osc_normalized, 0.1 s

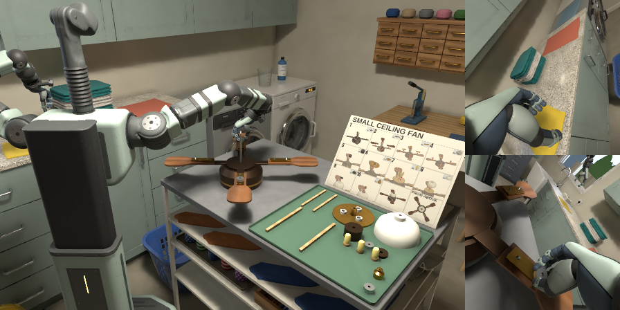R 459 -501 116, -1 0 -100, 13 99 0, 12, tips 5 26 103, 19 44 103, 3 58 106, -11 49 103. L 425 329 283, 0 0 -100, -99 -17 0, 48, tips 13 -9 104, 17 -70 106, 4 -70 105, -10 -71 103. Base. Camera -998 -497 712, 91 2 -42, 2 -100 -1

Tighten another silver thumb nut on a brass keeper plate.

[0.000, 0.000, 0.000, 0.000, 0.000, 0.000, 0.99, -0.036, -0.078, 0.050, 0.006, 0.019, 0.009, -0.004, 0.044, 0.023, 0.000, 0.000, 0.000, 0.000, 0.000, 0.000, 0.000, 0.000, 0.000, -0.20, 0.000, 0.000, 0.000, 0.000, 0.000, 0.000, 0.000, 0.000, 0.000, 0.000, 0.000, 0.000, 0.000, 0.000, 0.000]
